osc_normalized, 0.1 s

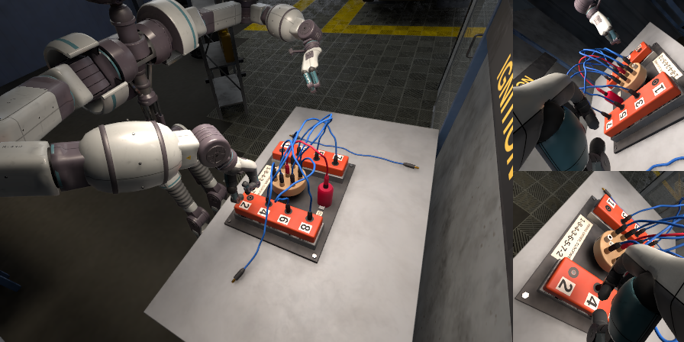R 546 -208 185, 16 -28 -95, 10 96 -27, 6, tips 24 39 133, 26 78 135, 9 54 92. L 567 367 242, 40 -20 -90, -19 94 -29, 6, tips 24 -39 133, 26 -77 135, 9 -54 93. Base. Camera 898 -598 807, -43 57 -70, 87 48 -14

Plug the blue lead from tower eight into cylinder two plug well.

[0.015, -0.058, -0.033, 0.011, 0.021, 0.095, 0.89, 0.000, 0.000, 0.000, 0.000, 0.000, 0.000, 0.000, 0.000, 0.000, 0.000, 0.000, 0.000, 0.000, 0.000, 0.000, 0.90, 0.000, 0.000, 0.000, 0.000, 0.000, 0.000, 0.000, 0.000, 0.000, 0.000, 0.000, 0.000]
